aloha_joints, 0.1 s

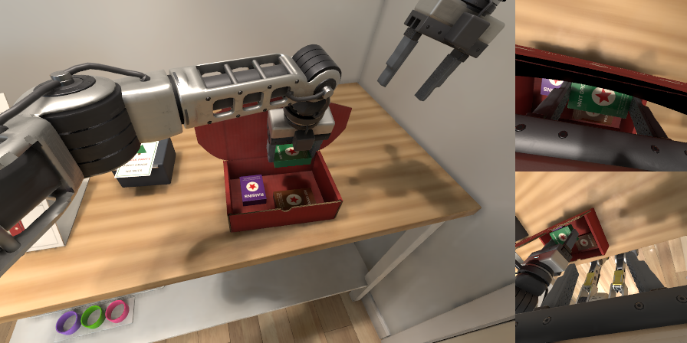R joints 112 55 -104 79 -60 91 -150, 486 -292 269, -5 33 -94, -11 -94 -33, 70. L joints 82 -11 -90 60 -110 84 -105, 498 -114 111, 23 1 -97, 5 -100 0, 79. Torso joints 463. Base. Head -5 48. Camera 119 -7 484, 67 -6 -74, -9 -100 0
[1.439, -0.184, -1.569, 1.046, -1.915, 1.467, -1.841, 0.72, 1.948, 0.956, -1.817, 1.372, -1.039, 1.592, -2.619, 0.63, 0.463, 0.000, 0.000, 0.000, -0.089, 0.839]

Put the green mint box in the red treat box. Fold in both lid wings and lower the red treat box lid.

[1.414, -0.192, -1.588, 1.027, -1.929, 1.439, -1.842, 0.70, 1.948, 0.956, -1.818, 1.372, -1.040, 1.592, -2.618, 0.63, 0.463, 0.000, 0.000, 0.000, -0.088, 0.839]
